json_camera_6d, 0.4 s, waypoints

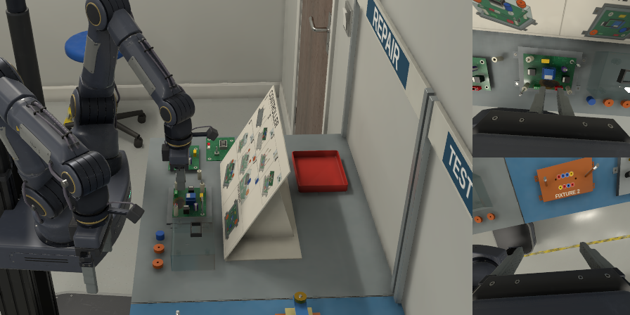R -272 216 1367, 0 83 55, -7 55 -83, 110. L -146 65 1826, 0 83 56, 4 56 -83, 22. Base. Camera 2002, 0 -83 -55
{"right": {"position": [-0.272, 0.216, 1.367], "rotation": [0.997, 0.042, -0.061, -0.074, 0.552, -0.831], "gripper": 0.110}, "left": {"position": [-0.146, 0.065, 1.826], "rotation": [0.999, -0.025, 0.031, 0.040, 0.555, -0.831], "gripper": 0.022}, "base": [0.000, 0.000, 0.000]}

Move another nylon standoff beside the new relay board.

{"right": {"position": [-0.272, 0.216, 1.367], "rotation": [0.997, 0.041, -0.062, -0.074, 0.552, -0.831], "gripper": 0.110}, "left": {"position": [-0.159, 0.105, 1.796], "rotation": [0.999, -0.024, 0.032, 0.040, 0.552, -0.833], "gripper": 0.022}, "base": [0.000, 0.000, 0.000]}
